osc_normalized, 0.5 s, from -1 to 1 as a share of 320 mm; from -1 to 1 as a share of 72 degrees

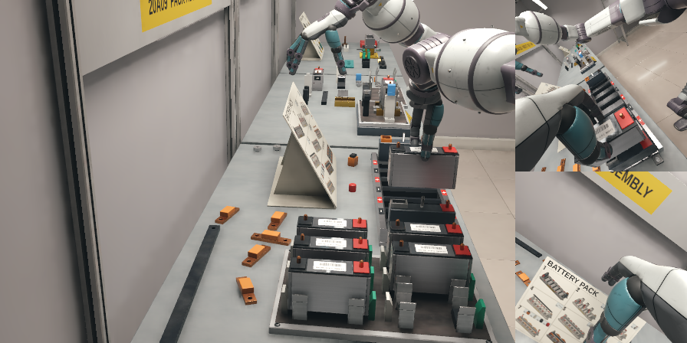R 781 -310 334, 0 0 -100, 100 0 0, 119, tips 21 -14 152, 30 130 154, 6 130 155. L 539 76 229, 0 1 -100, 7 100 1, 46, tips 22 -24 153, 29 -90 155, 5 -90 154. Base. Camera 814 1405 660, 8 -93 -35, -100 -8 0

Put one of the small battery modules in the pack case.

[0.000, 0.000, 0.000, 0.000, 0.000, 0.000, -1.00, 0.000, 0.000, 0.000, 0.000, 0.000, 0.000, 0.000, 0.000, 0.000, -0.041, -0.180, -0.276, -0.004, 0.004, -0.001, 0.48, 0.000, 0.000, 0.000, 0.000, 0.000, 0.000, 0.000, 0.000, 0.000, 0.000, 0.000, 0.000]
